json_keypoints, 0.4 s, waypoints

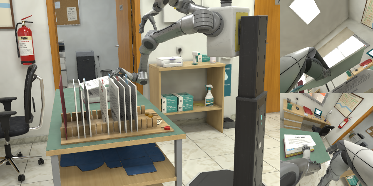R 557 75 1283, 0 0 -100, 100 0 0, 104, tips 9 -10 133, 25 112 135, 7 113 135, -11 113 131. L 771 238 972, 56 73 -40, -24 -32 -92, 0, tips 17 -42 134, 18 -57 135, 7 -48 68, -11 -46 60. Base. Camera -584 1764 1333, 57 -79 -23, -81 -58 -3
{"right": {"points": [557.5, 75.6, 1403.3, 495.4, 75.4, 1283.4, 619.1, 75.4, 1283.2], "thumb": [8.8, -10.0, 133.1], "index": [24.9, 112.2, 134.9], "middle": [6.5, 112.7, 135.3], "ring": [-11.4, 113.1, 131.3]}, "left": {"points": [703.7, 150.7, 1020.3, 768.5, 234.6, 963.2, 773.3, 241.0, 981.5], "thumb": [17.1, -41.8, 134.5], "index": [17.9, -56.6, 135.0], "middle": [7.0, -48.4, 67.6], "ring": [-11.2, -46.4, 60.4]}, "base": [0.0, 0.0, 0.000]}

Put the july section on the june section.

{"right": {"points": [557.4, 75.4, 1403.5, 495.2, 75.1, 1283.7, 618.9, 75.1, 1283.2]}, "left": {"points": [703.7, 152.4, 1005.7, 766.5, 234.2, 943.5, 771.9, 241.2, 961.5], "thumb": [17.0, -40.5, 134.6], "index": [17.8, -57.7, 135.0], "middle": [7.0, -48.4, 68.0], "ring": [-11.2, -45.8, 60.6]}}
